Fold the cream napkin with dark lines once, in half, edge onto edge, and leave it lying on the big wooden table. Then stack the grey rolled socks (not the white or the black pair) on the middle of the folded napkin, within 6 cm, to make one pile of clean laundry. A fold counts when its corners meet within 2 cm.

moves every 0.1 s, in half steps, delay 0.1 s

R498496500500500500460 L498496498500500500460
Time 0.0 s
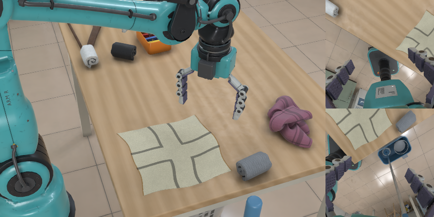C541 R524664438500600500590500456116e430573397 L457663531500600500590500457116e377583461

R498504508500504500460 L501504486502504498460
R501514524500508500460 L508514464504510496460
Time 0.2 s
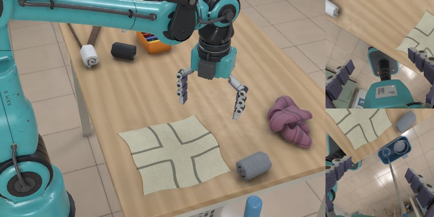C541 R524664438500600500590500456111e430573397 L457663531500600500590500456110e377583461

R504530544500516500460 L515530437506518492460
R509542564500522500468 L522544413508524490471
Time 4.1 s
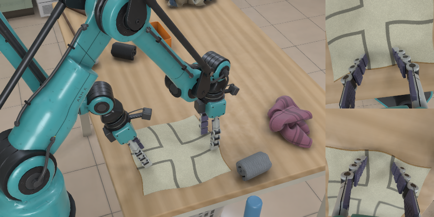C541 R532733486500600500535500406060e476602439 L482732469537592514535500406060e406597448

R496504498 L496498500
hold
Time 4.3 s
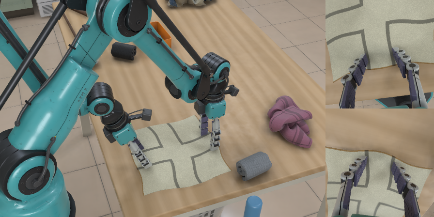C541 R532734487500600500535500406060e477603439 L482733469537592514535500406060e406597448

hold
hold
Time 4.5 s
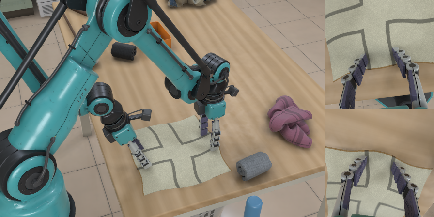C541 R532734486500600500535500406060e477603439 L482733469537592514535500406060e406597448

hold
R498500500 L500498498
L500500498
R498502500 L498502498
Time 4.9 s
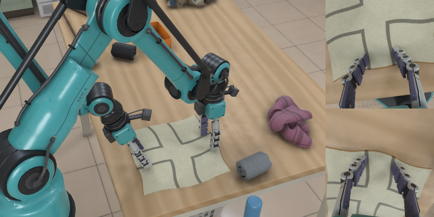C541 R532734486500600500535500406060e477603439 L482733469537592514535500406060e406597448

L498502500
hold
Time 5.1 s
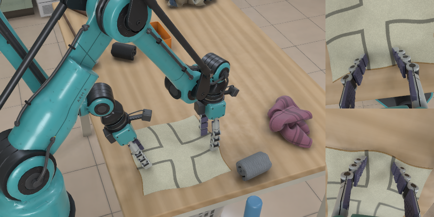C541 R532734486500600500535500406060e477603439 L482733469537592514535500406060e406597448

hold
R498502500500500500460 L496500500500500500460
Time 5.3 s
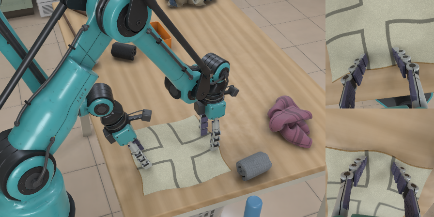C541 R532734486500600500535500406060e477603439 L482733469537592514535500406060e406597448

R500502500500500500490 L496500500500500500490
R500502500500500500490 L494500500500500500490
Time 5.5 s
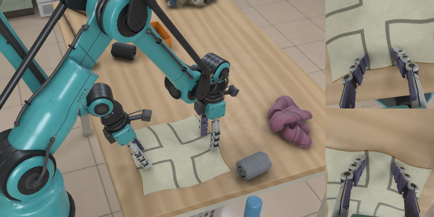C541 R532734486500600500535500406048e477603439 L482733468537592513535499406042e406597448

R502504500500500500490 L496502502500500502490
R502502500500500500490 L498500500500500502490
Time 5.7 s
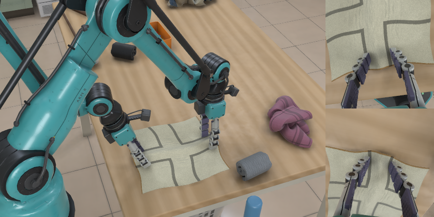C541 R532734486500600500535500406047e477603439 L482733468537592513535499406042e406597448

R502504500500500500490 L498502500502500502490
R502504500500500500490 L498502502502500500490
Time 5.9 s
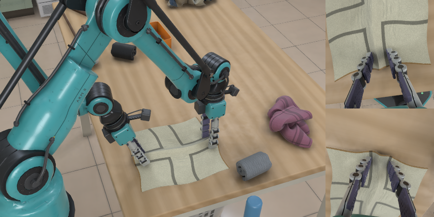C541 R532733486500600500535500406040e477603439 L482733468537592513535499406032e406597448

R502504500500500500490 L498502502502500500490
R500504500500500500490 L498502502502500500490
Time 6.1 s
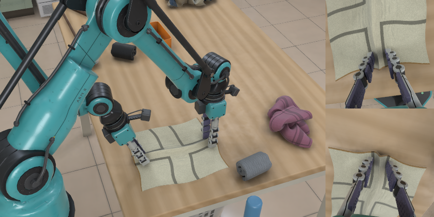C541 R532733486500600500535500406030e477603439 L482733468537592513535499406023e406597448

R500504500500500500490 L498502502502500502490
R500504500500500500490 L498502502502500502490
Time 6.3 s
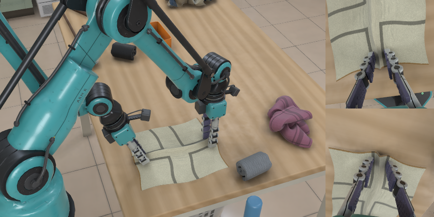C541 R532733486500600500535500406026e477603439 L482733468537592513535499406018e406597448

R500504500500500498490 L498502500500500502491
R500504500500500498490 L496500500500500500494
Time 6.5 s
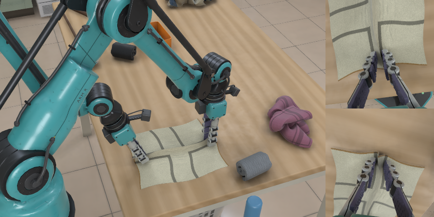C541 R532734486499600500535500406016e477603439 L482733468537592513535500406013e406597448

R500504500500500498492 L496500500500500500494
R498502500500500500494 L496500500502500500495
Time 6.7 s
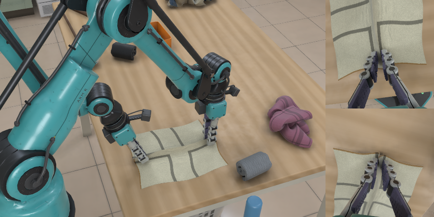C541 R532734487500600500535500406008e477603439 L482733468537592513535499406003e406597448

R498502500
hold
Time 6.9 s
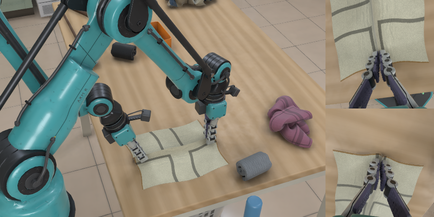C541 R532734487500600500535500406002e477603439 L482733468537592514535500406002e406597448

hold
R498480498 L498476498
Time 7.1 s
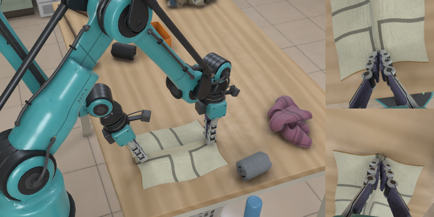C541 R532734487500600500535500406002e477603439 L482733468537592514535500406002e406597448

R500456496498500500500 L500454496498500500500
R502424490494500498500 L501424488494500498500
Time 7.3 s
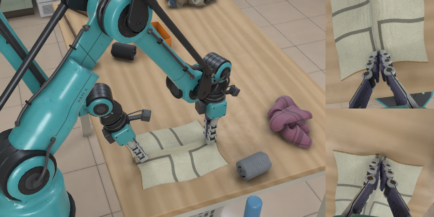C541 R533732487500600500535500406002e476602438 L482731468536592513535500406002e404596447

R505404480488500495500 L501408478488500495500
R510394466478500491500 L506396466478500491500
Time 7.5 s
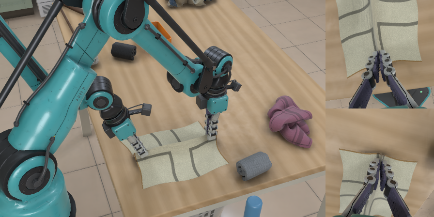C541 R533725485500600497535497406002e473598436 L482724467537592511535497406002e399591446

R516394455471500487500 L510396454470500489500
R521400443463500484500 L517402445463500486500
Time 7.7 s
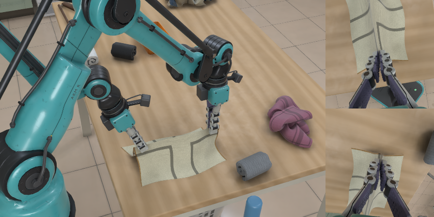C541 R534716482503599490535490407002e470594433 L483716464539592505534490407002e392587445

R523410437459500484500 L519412439459500484500
R521424441461500486500 L519424441461500484500
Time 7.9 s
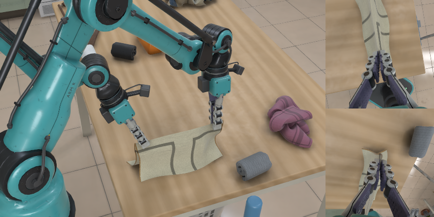C541 R536709477507598479534478409002e467592432 L485708459543590495534479408002e387584444

R518440453467500486500 L514440451465500486500
R507458482472500489500 L503458482470500489500
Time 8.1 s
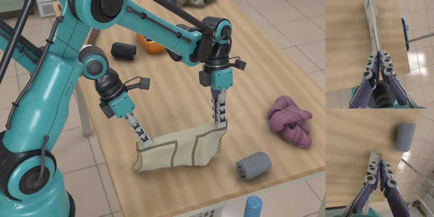C541 R538704473510595470533468411002e466591432 L486703455546587486533468411002e384582444

R493478514474500489500 L491480516474500491500
R482506549474500489500 L480506549476500491500
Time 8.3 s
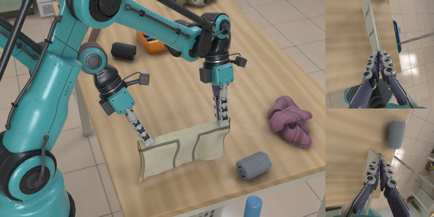C541 R538701472513592463532461414002e465592433 L486701454549585479532461414002e383582445

R475532571474500489500 L473532571476502491500
R470554583478500491500 L468552581478500491500
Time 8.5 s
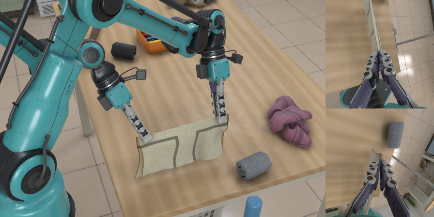C541 R536703478515589457531454417002e466595439 L485703460551582474531454417002e385583449

R470566585484500493500 L466564585484500493500
R468572585 L466572583
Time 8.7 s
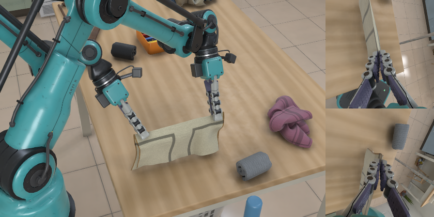C541 R534708485517586452530449419002e467601446 L482708467553579469530449419002e389587455

R466574585 L466574583
R466576585 L466574583
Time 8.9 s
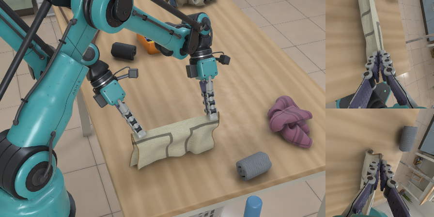C541 R531714491518585450530447420002e468607452 L480714473554578468529447420002e392591461

R466574587 L464572584
R466568587 L466564585
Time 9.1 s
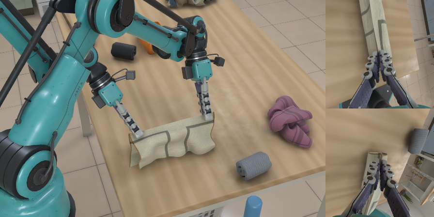C541 R529721498518585450530447420002e468613457 L477721480554578468529447420002e395595467

R468558583 L468554581
R473544571 L471540569
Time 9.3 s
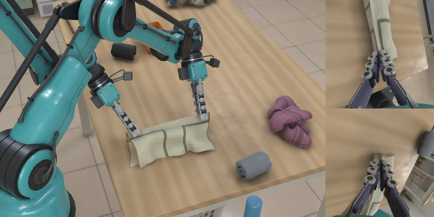C541 R526726505518585450530447420002e468619461 L475726487554578468529447420002e396599473

R480528555 L476528553
R486514533 L484514533
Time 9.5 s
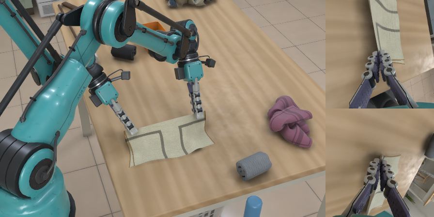C541 R524729511518585450530447420002e467624464 L473729492554578468529447420002e396602477

hold
R496500504
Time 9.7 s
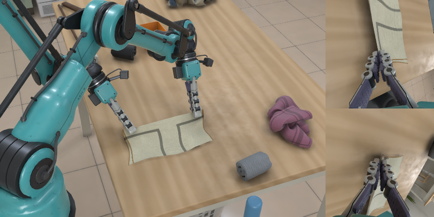C541 R524730513518585450530447420002e467625465 L472730495553578468529447420002e396603478

hold
L496496498
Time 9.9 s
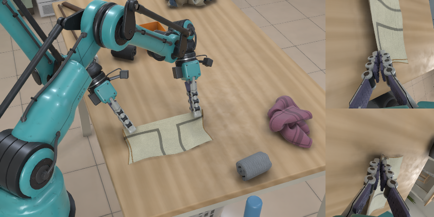C541 R523730513518585451530448420002e467625465 L472730495553579468530448420002e396603478

hold
R498496500500500500532 L496496498500500500532
L496496500
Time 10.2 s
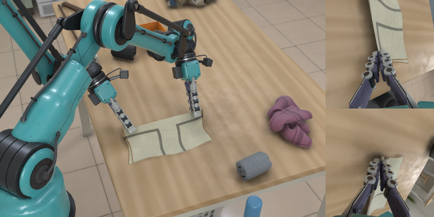C541 R523730513518585451530448420002e467625465 L472730495553579468530448420002e396603478

R498496502 L496496502
R496492510 L494492510
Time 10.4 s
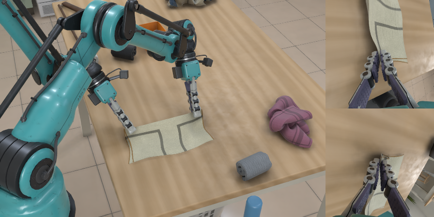C541 R523730513517585451530448420020e467626466 L472730495553579468530448420025e396603478

R491486518 L493488518
R487472527502500500500 L489472528
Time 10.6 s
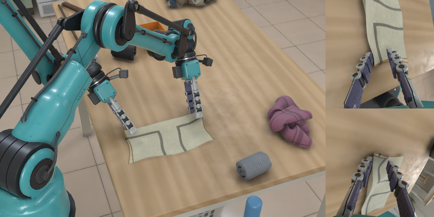C541 R523730514517585451530448420035e467626466 L471729496553579468530448420034e396602478

R484456533504500500500 L486458533504500502500
R487444529514500505500 L487446529514500505500
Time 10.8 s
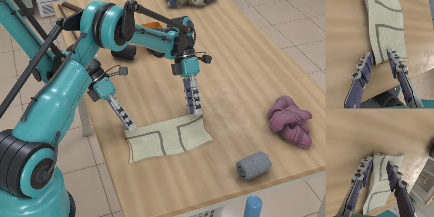C541 R522727517517586451530448420035e466626466 L471727499553579468530448420034e394601478

R489440520524500507500 L489440520524500509500
R496440508534500512500 L494440508534500512500
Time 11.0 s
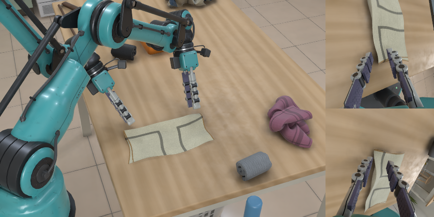C541 R521723519516588455531453417035e465622464 L470722501551582473531453417034e391597475

R498442502541500514500 L498440502541500514500
R498442500543500516500 L498442500543500514500
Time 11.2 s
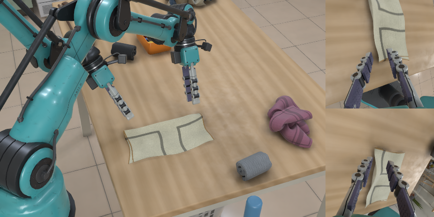C541 R521718519513593465532463413035e465614460 L469717501548586481532463413034e388592469

R498444500541500514500 L500442498541500514500
R498442498536500512500 L498442496536500512500
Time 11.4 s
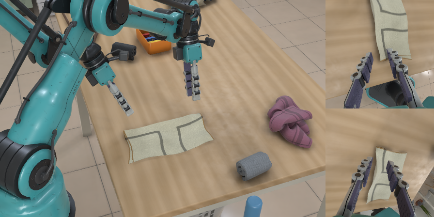C541 R521714519508597477534475409035e465608454 L469713501544590492533475409034e385587463

R498442498528500509500 L498444498528500509500
R498456498518500507500 L498458498518500505500
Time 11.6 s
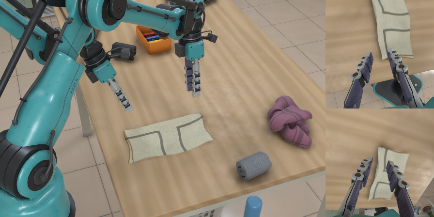C541 R521709519505599485534484407035e464603450 L470708501541591500534485407034e382584458

L498474500
R498490500
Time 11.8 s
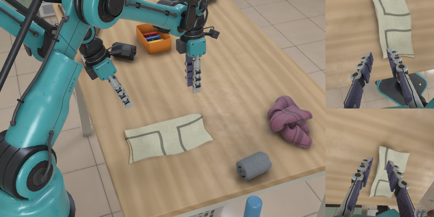C541 R521707519504599489534488407035e464601448 L469706501540592503534488407034e380583456

hold
hold
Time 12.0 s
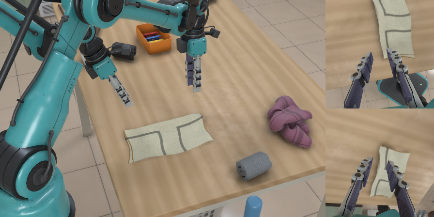C541 R521707519504599489534489407035e464601448 L470706501540592503534489407034e380583456

hold
hold
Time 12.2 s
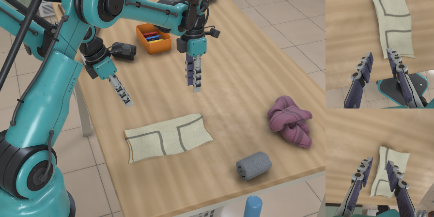C541 R521706519504599489534489407035e464601448 L470706501540592503534489407034e380583456

hold
L496498498
hold
R496496498
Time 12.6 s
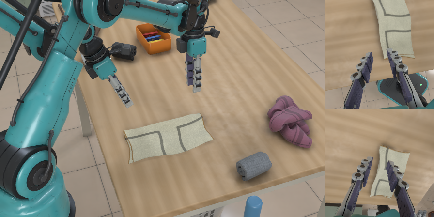C541 R521707519504599489534489407035e464601448 L470706501540592503534489407034e380583456

hold
hold
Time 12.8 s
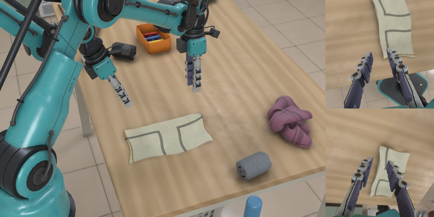C541 R521706519504599489534489407035e464600448 L469706501540592503534489407034e380583456

hold
R509494480502498500540 L490490502500500504500
R522494459502496500540 L480484503500500510500
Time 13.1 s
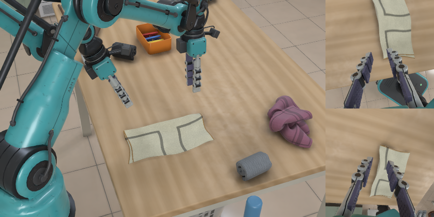C541 R521706519504599489534489407035e464600447 L469706501540592503534489407034e380583456

R539492432504494502540 L472476503499500516500
R550492412504492502540 L466474502499502518500
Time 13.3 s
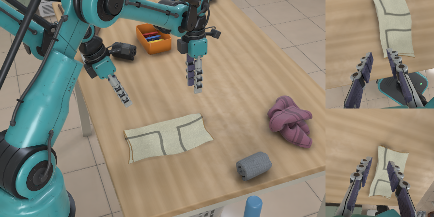C541 R523706516504599490536489407057e464599445 L468705501537593503534489407034e379582455

R561494395506490502528 L464472504499502520500
R569496381506488502500 L460474504499502522500
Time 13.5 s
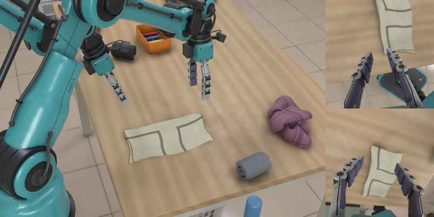C541 R528706509503600491538491408075e466596441 L465703501532595503535491407034e377581454

R574498371506488502500 L460474504499500522500
R576500367506488502500 L460476504499500522500
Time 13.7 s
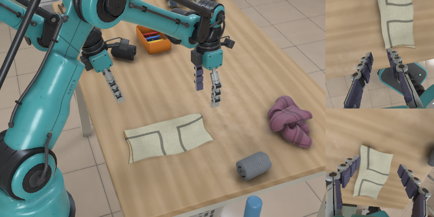C541 R534706499502600494541493409097e468594435 L462701502526596502535493406034e376580454

R576504367506488502500 L460476504499500520500
R576508367506488502500 L460478506497502520500
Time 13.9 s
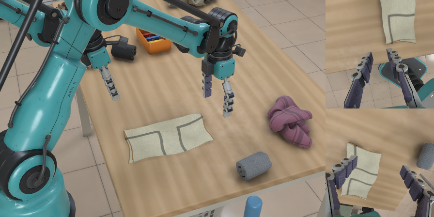C541 R540706488502600496544495410097e470593431 L459699502520598502535495407034e375580453

R576512371504488502500 L458478506497502522500
R572518375504488502500 L456480506497502522500
